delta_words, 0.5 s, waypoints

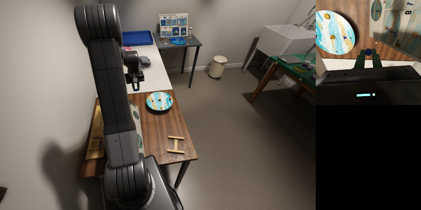R -144 576 688, -2 100 8, -96 0 -29, 18. Base. Camera 775, 0 73 68, 100 0 0

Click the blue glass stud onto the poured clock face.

R right 72 down 80 away 23 cw 7 close 18 B500500500
